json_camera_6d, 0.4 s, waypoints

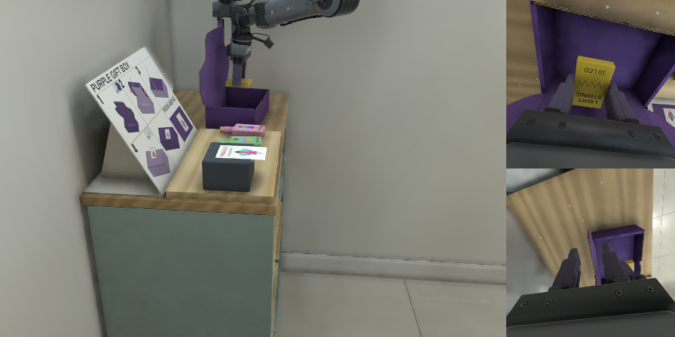R -88 -457 1708, 0 91 42, 98 9 -18, 36. L -48 -294 1622, -10 90 43, -20 41 -89, 48. Base. Camera 542, 1 -91 -42
{"right": {"position": [-0.088, -0.457, 1.708], "rotation": [0.196, -0.413, 0.889, 0.981, 0.087, -0.176], "gripper": 0.036}, "left": {"position": [-0.048, -0.294, 1.622], "rotation": [0.975, 0.172, -0.137, -0.197, 0.409, -0.891], "gripper": 0.048}, "base": [0.000, 0.000, 0.000]}

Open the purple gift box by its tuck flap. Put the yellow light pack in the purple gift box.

{"right": {"position": [-0.089, -0.444, 1.714], "rotation": [0.200, -0.414, 0.888, 0.980, 0.091, -0.178], "gripper": 0.035}, "left": {"position": [-0.048, -0.282, 1.627], "rotation": [0.975, 0.172, -0.137, -0.197, 0.409, -0.891], "gripper": 0.038}, "base": [0.000, 0.000, 0.000]}
